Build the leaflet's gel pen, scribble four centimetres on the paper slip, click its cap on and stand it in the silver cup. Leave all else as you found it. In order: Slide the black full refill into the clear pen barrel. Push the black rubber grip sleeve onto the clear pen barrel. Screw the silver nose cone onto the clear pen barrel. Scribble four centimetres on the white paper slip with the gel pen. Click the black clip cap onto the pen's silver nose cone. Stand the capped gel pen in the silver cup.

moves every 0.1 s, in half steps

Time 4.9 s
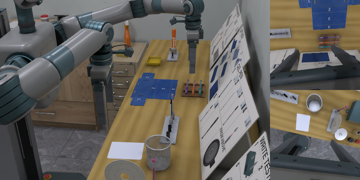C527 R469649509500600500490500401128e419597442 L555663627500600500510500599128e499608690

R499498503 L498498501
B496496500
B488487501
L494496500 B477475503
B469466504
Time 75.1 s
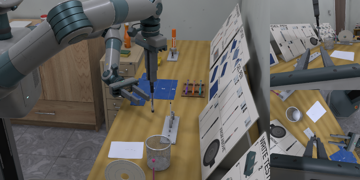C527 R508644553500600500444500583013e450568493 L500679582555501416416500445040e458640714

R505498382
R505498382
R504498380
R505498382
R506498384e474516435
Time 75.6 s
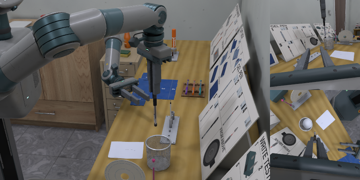C527 R509644529500600500444500583013e444570476 L499679582555501416416500445040e458640714

R506498391e475514445
R504498410
R501498434
R499498460
hold
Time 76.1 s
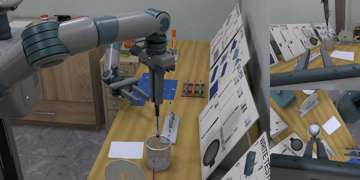C527 R510644513500600500444500583013e439573466 L499679582555501417417500445040e458640714

hold
hold
hold
R490516501499500498500
R483536499500500494500
R475558500499500492500
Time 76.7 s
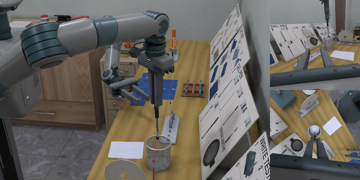C527 R509646513501600499444501583013e439573464 L500679582555501417417500445040e458640714

R470570499501500489500
R466576501500500487500
R466576501500500487500e485518469
R470568499501500489500
R477558499501500491500
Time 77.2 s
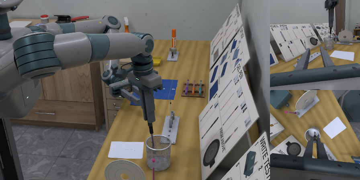C527 R503662513510600499445507583013e435577457 L499679582555501416416500445040e458640714

R483546499
R489538499
R494532500
R496526501e514524497
R498516501e512520498
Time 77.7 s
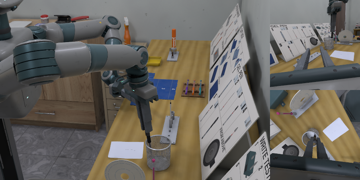C527 R501671513512599499445507583013e436581455 L500679582555501417417500445040e458640714

hold
hold
hold
hold
R499502498500500500523
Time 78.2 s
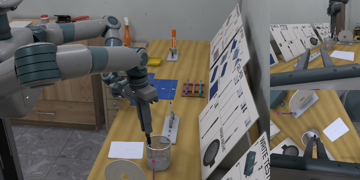C527 R501671513512599499445507583016e436582455 L499679582555501417417500445040e458640714

hold
hold
R498498501
R496486501
R494470502
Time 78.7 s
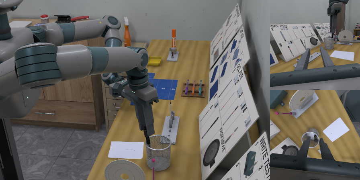C527 R501671513512599499445507583036e436582455 L499679582555501417417500445040e458640714

R492446501500500500504
R489426499
R487412500500500500503
R488408502
R488418502e482466508
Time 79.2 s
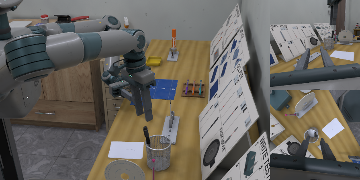C527 R499655513512599499445507583043e432577454 L499679582555501417416500445040e458640714

R490434501
R492454501
hold
hold
hold
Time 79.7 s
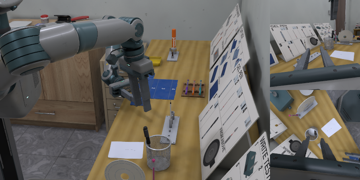C527 R498648513512599499445507583043e429573455 L499679582555501417417500445040e458640714

hold
hold
hold
hold
hold
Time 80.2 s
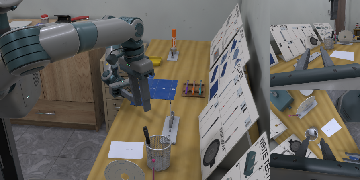C527 R498648513512599499445507583043e429572455 L499679582555501417417500445040e458640714

hold
hold
hold
hold
hold
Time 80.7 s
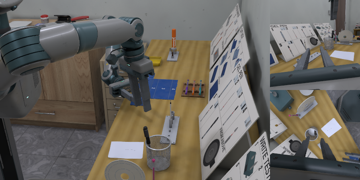C527 R498648513512599499445507583043e429572455 L499679582555501417417500445040e458640714

done
